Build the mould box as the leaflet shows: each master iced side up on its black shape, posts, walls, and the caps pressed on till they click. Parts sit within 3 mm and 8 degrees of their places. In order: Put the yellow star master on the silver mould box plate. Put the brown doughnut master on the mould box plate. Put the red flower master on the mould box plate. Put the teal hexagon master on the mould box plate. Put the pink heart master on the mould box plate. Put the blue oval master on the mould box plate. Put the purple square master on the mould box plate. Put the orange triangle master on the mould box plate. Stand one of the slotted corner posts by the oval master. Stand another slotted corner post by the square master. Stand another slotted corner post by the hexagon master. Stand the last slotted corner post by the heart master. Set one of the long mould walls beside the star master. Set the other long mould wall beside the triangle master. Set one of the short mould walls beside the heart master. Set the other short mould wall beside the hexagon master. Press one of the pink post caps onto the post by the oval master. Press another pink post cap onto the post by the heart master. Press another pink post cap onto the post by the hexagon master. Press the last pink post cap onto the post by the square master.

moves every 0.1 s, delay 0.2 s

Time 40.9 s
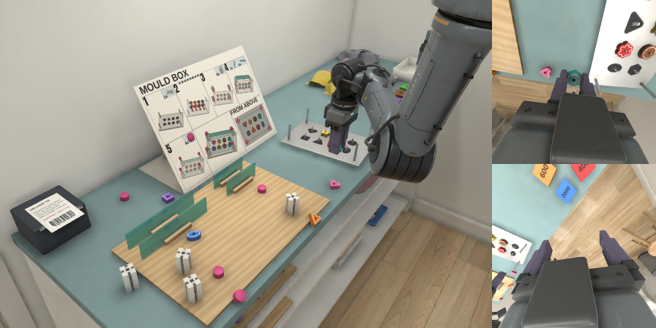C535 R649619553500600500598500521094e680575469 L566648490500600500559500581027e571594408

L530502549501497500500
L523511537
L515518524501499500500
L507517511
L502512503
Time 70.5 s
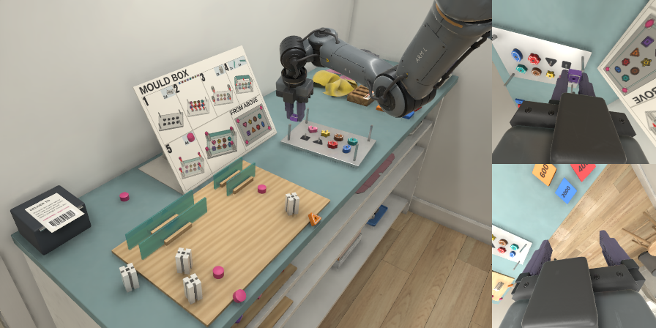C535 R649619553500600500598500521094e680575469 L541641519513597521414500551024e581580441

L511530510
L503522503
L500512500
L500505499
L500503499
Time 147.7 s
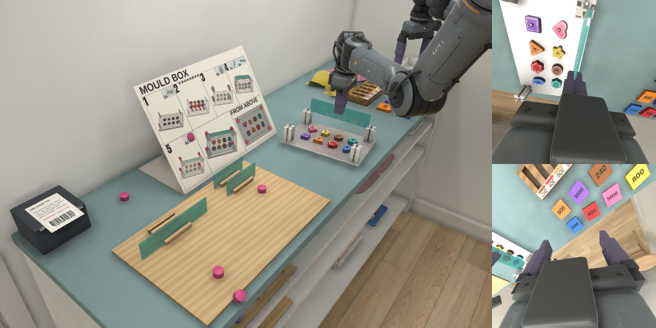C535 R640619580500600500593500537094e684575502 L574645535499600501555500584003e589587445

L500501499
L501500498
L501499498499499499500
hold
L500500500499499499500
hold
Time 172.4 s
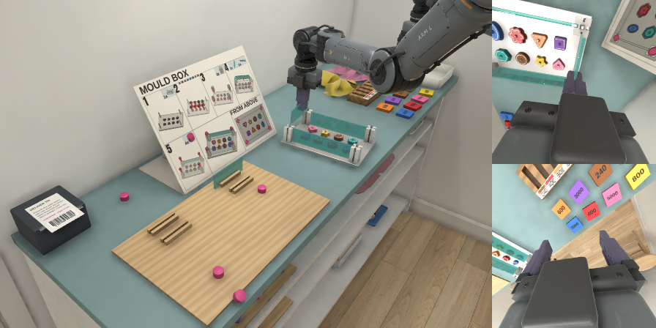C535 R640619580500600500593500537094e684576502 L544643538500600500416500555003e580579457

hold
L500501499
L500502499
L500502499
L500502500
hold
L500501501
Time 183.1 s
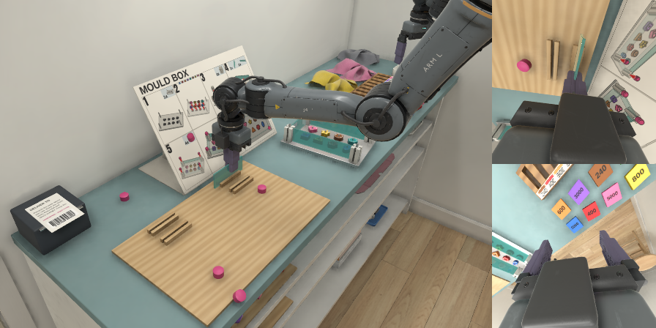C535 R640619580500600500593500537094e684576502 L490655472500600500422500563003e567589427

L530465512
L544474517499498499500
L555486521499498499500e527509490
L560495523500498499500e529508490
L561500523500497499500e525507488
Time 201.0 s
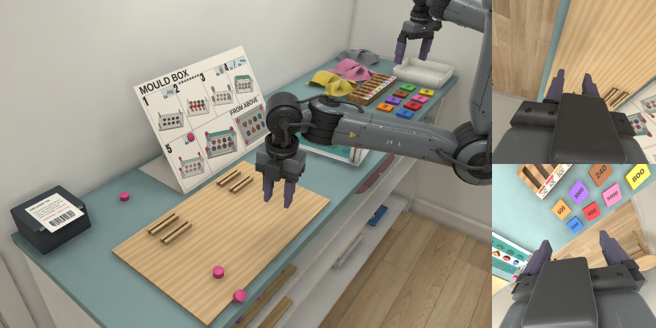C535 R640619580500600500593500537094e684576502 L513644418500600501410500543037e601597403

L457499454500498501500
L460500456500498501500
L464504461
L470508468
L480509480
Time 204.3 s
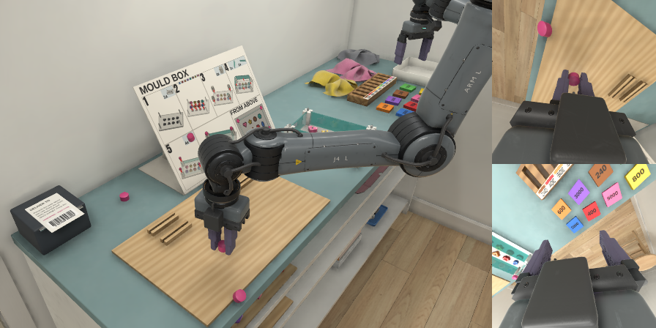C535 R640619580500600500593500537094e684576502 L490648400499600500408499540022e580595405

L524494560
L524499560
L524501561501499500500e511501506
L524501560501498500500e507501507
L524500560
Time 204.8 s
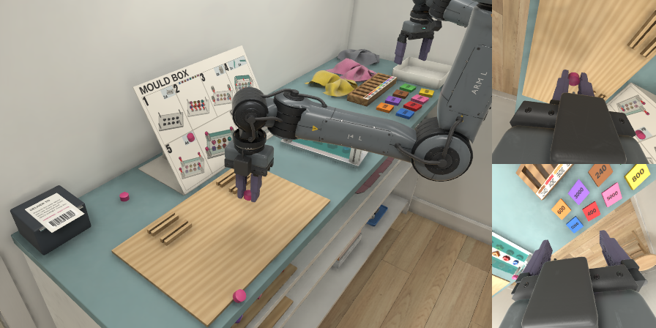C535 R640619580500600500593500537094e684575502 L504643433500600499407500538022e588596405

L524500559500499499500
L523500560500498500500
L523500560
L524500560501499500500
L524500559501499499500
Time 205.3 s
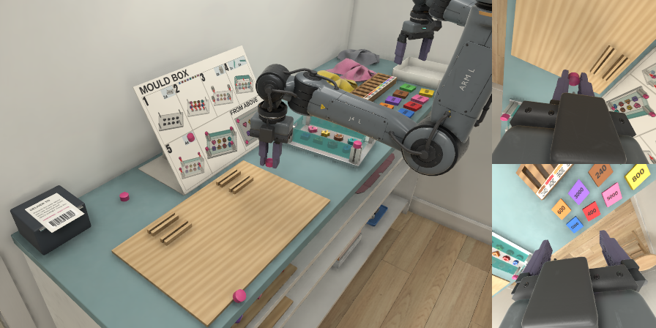C535 R640619580500600500593500537094e684576502 L517643466499600499406500535022e585596409

L524500560
L524500560500499500500
L524500559500498500500
L523500559501498500500
L523500560
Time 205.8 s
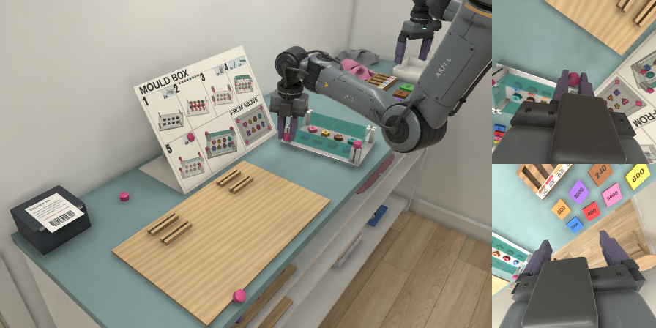C535 R640619580500600500593500537094e684576502 L531644499500600499405500532022e580593426

L524499560501499500500
L524499559
L523499558500499500500
L523499557
L519499547
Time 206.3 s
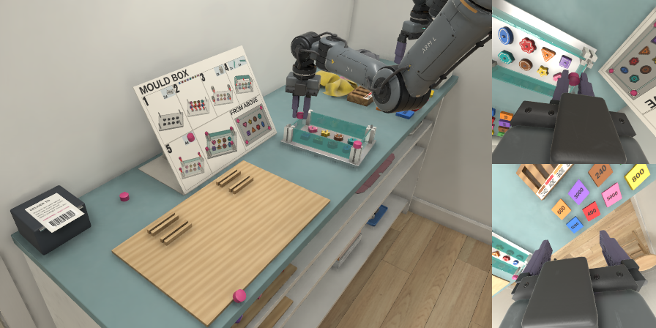C535 R640619580500600500593500537094e684576502 L544644532500600499405501530022e581582453

L514501534
L507505519
L503506508501500500500
L501505501
L500504499
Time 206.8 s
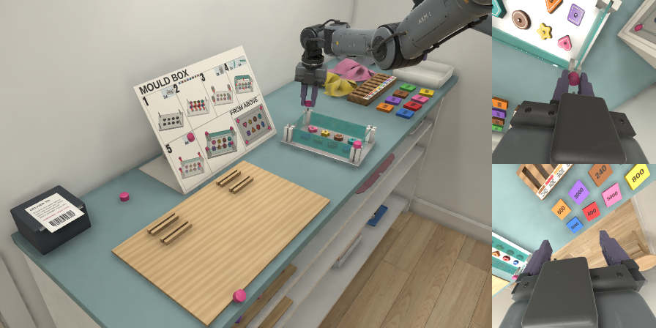C535 R640619580500600500593500537094e684576502 L551645548500600500405500530022e583569468

hold
hold
L500500500
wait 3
L501502500
L501503499
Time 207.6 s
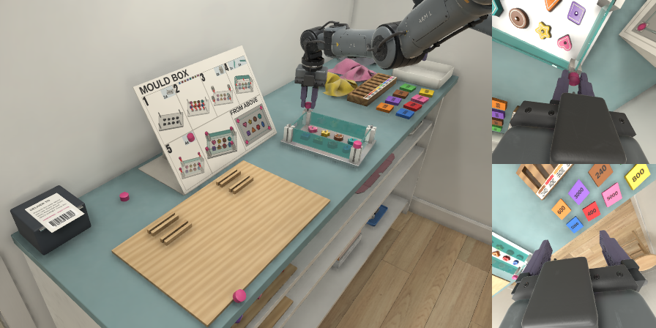C535 R640619580500600500593500537094e684576502 L551646548500600500405500530022e583569468

L501504500
L500504500
L500504500
L501506499
L501506500
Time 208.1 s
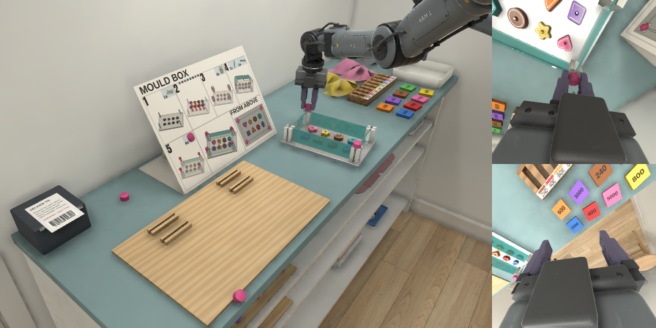C535 R640619580500600500593500537094e684576502 L551648548500600500405500530022e583569469

L501506500
L501506499
L501508499
Le498501499
hold
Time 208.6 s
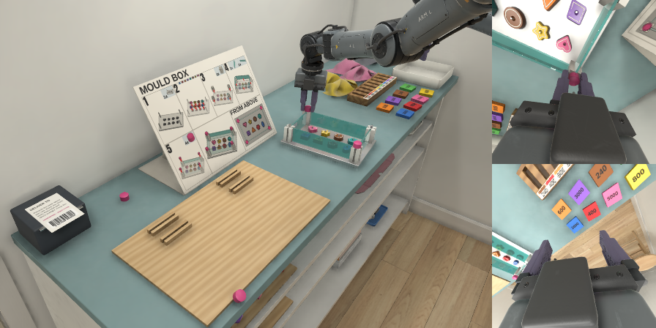C535 R639619580500600500593500537094e684575502 L551649548500600500405500530022e583567470

hold
hold
L501504499500500500514
L501501499500500500507
hold
L501500500
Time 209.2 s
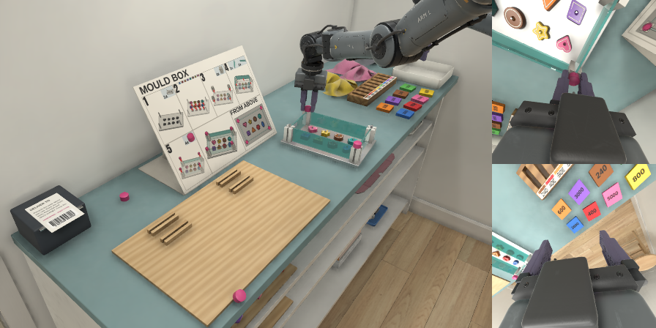C535 R639619580500600500593500537094e684576502 L551649548500600500405500530022e582569469

hold
hold
hold
hold
hold
L500494499
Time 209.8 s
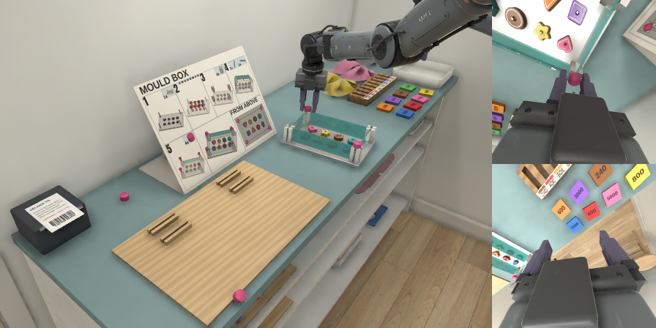C535 R640618580500600500593500537094e684576502 L551649548500600500405500530029e582568469

L499488498
L497487490499503501500
L495488479498507501508
L491493463497512501500
L487498448495516502500
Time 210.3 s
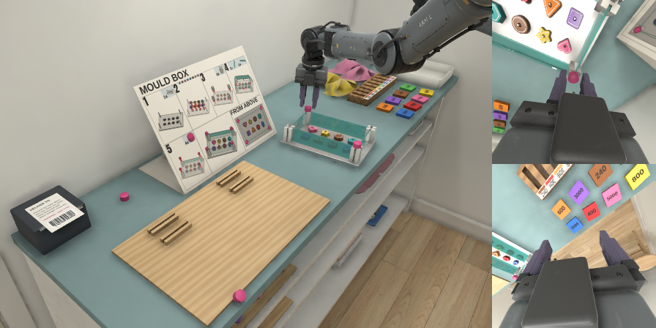C535 R640618580500600500593500537094e684576502 L550643544499600499406500535029e583575463

L485501439494519503500
L484501436494521503500
L484501435495521503500
L483501436495521504500
L483501436495521504500
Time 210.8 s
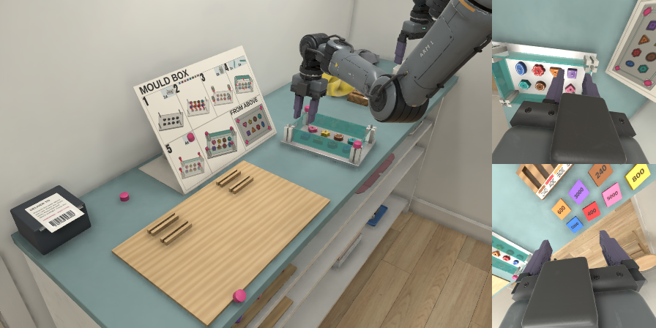C535 R640618580500600500593500537094e684576502 L542643512492599492424499565037e577590432

L483500436495521504500
L483500436496521505500
L483501437497520505500
L483501438497520506500
L482500439497521506500
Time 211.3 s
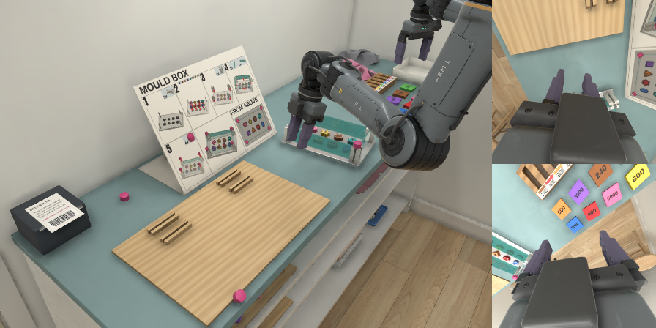C535 R640619580500600500593500537094e684576502 L532643477479597491456499590037e576594398

L483499439498521506500
L483500439499520506500
L484500440499520506500
L483499441499520506500e563492482
L483499443500520507500e565496504
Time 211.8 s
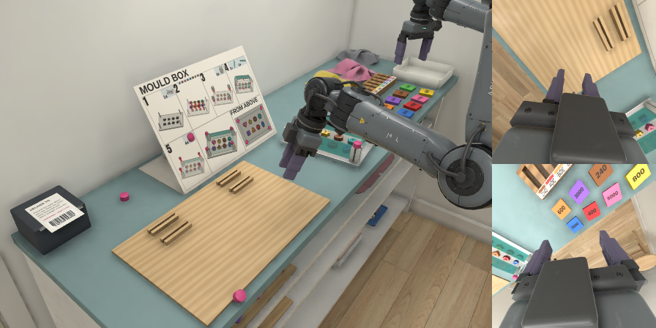C535 R640619580500600500593500537094e684576502 L522642443465594499495499600037e596589371

L483499443501519507500e556500522
L485500444501518506500e532502522
L486500444500519505500e507498501
L486500442501519505500e491492477
L486500441502520505500
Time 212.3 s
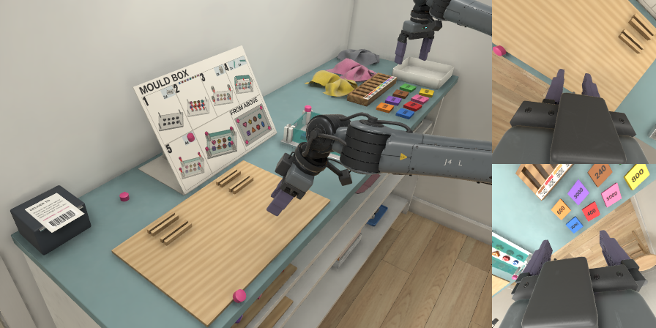C535 R640618580500600500593500537094e684576502 L513642412457589515532499595037e619588376

L486500441503519504500
L485500440503517504500
L486505444502512503500
L488514451502507502500
L491517465501503501500
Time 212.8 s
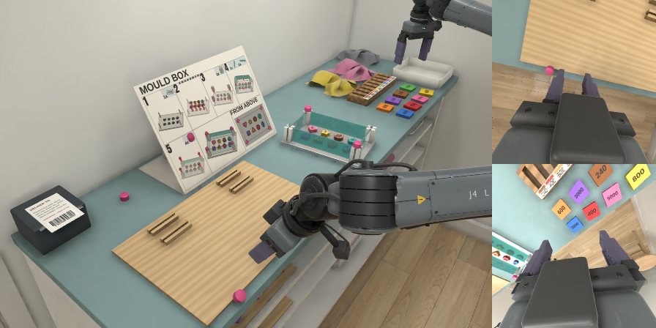C535 R639619580500600500593500537094e684575502 L505643379458585533561499579037e608579356

L495513480
L498509492
hold
L500501500
L500500500
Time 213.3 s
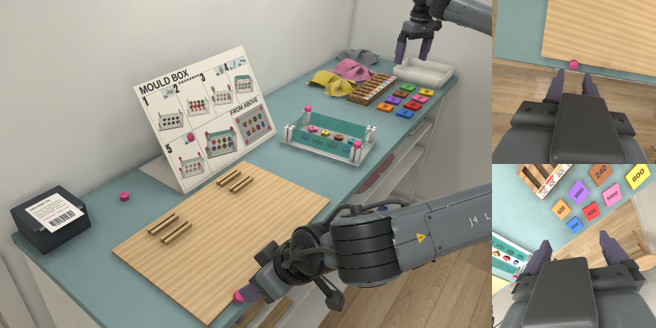C535 R640619580500600500593500537094e684575502 L502649368458584535563499578037e604577353

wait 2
L499501501
L498504502
L496509504
L493514505
L491518507e491509510
L490520508e490509511
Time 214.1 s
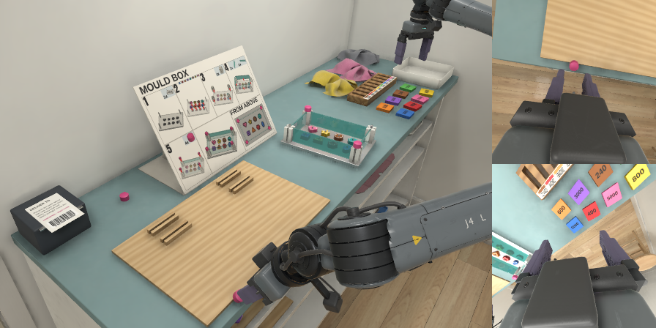C535 R640619580500600500593500537094e684576502 L501652370458584535563499578037e601578354

L491519508
L492515506
L495510504499499500500
L498505502499500500463
L499502500
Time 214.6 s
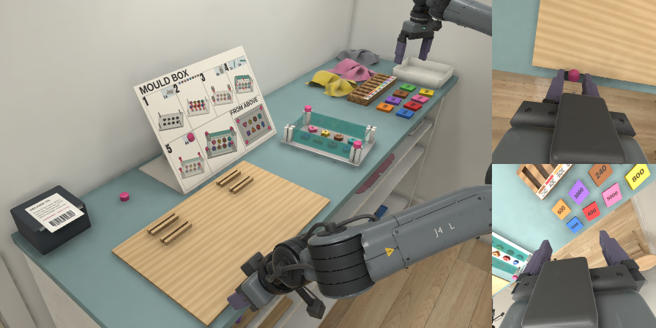C535 R640619580500600500593500537094e684576502 L496662373458584535563499578037e596581358

hold
hold
hold
hold
hold
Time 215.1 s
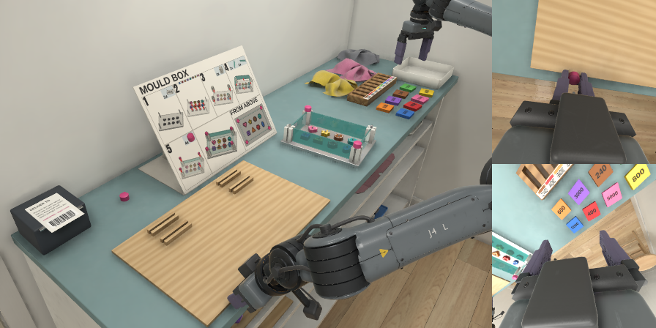C535 R640619580500600500593500537094e684576502 L496663374458584534563500578022e595581358

hold
L501496502
L503489505
L510476514499499499500
L517464525498499498500
L525461537498499496500
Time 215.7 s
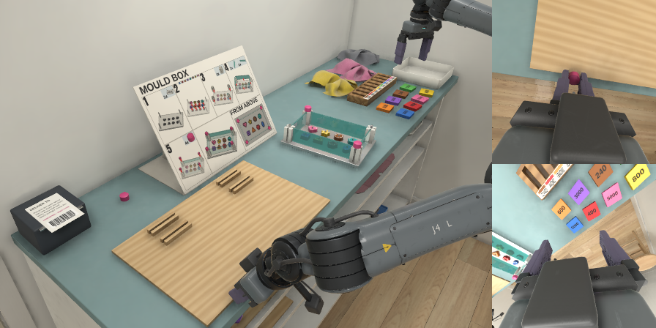C535 R639619580500600500593500537094e684576502 L498657377458585533562500578022e599581358

L531464546497500495500
L534477551496500495500
L535489553497499495500e518508518
L535497553497499495500e516510523
L535500552497499494500e513510523
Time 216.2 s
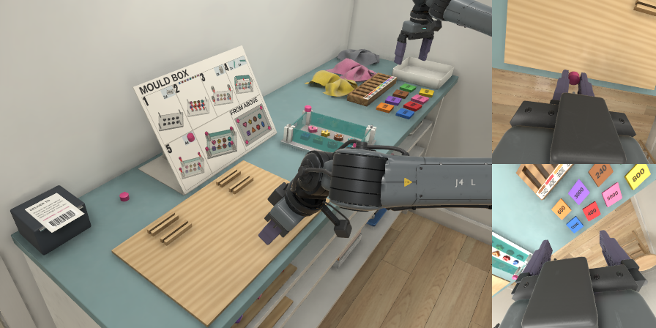C535 R640619580500600500593500537094e684576502 L515641401464590527561500579022e612583363

L535501552497499494500
L535501551496499495500
L535501551496500495500e509507520
L534501551497500495500e499505509
L534501551496499495500e494504504
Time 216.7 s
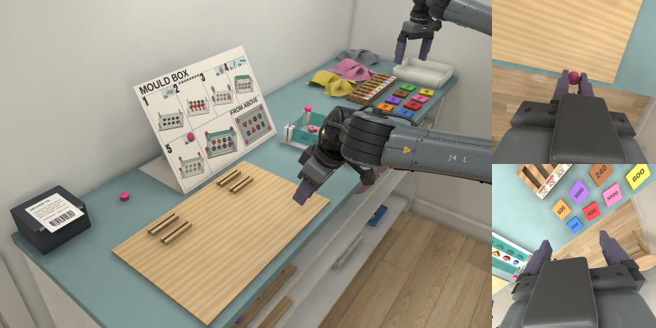C535 R640619580500600500593500537094e684576502 L534641430473594520559500581022e619588375

L535501551496499495500e490504506
L536500552497499494500e483507509
L535500551497499495500e479510516
L534501551497499495500e481512525
L535501552497499494500e487512534
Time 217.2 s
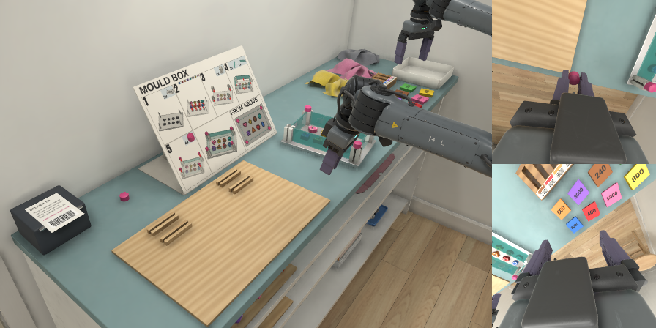C535 R640619580500600500593500537094e684576502 L554642458482598512557501582022e610591379

L536500552497499494500e490510539
L535500551497500495500e492509543
L534500551497500495500e494506546
L535500551497499494500e497503547
L535500552497499494500
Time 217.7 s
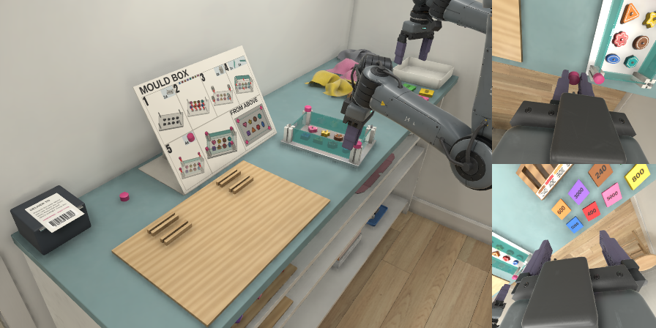C535 R640619580500600500593500537094e684576502 L573642486492600505556500583022e604596401

L535500551497499495500
L533500549498499497500
L530500545499500498500
L522501534
L515502523501500499500
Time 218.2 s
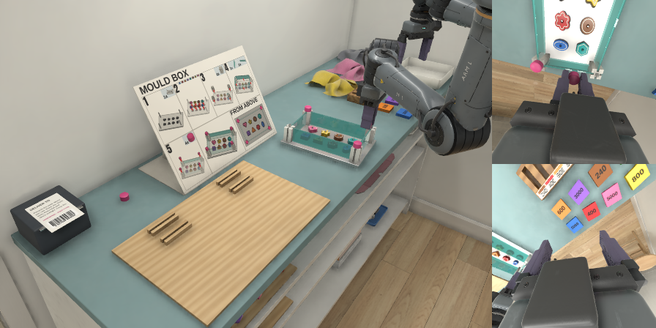C535 R640619580500600500593500537094e684576502 L591642511499600500555501584022e602595422

L508505511
L503508504
L500507500
hold
L500501500
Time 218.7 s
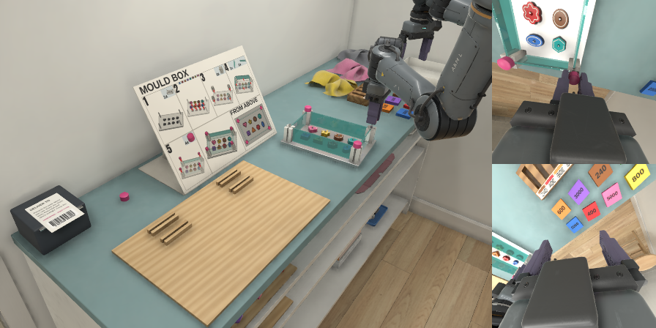C535 R640619580500600500593500537094e684576502 L596645520500600500555500584022e599593431

L500501500
hold
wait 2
L500501500
L500502500500500501500
L499503500
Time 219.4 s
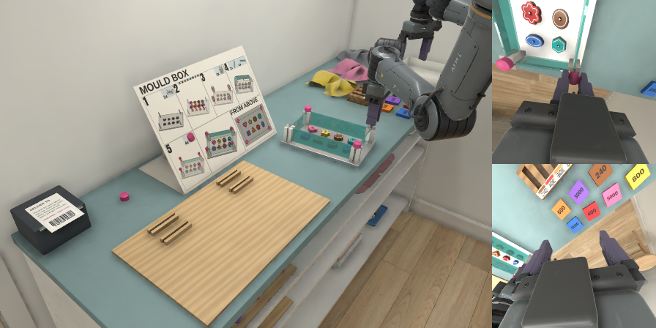C535 R640619580500600500593500537094e684576502 L596645520500600500555500583022e599593431

L499504501
L500504501
L500504500
L500506500
L500507499
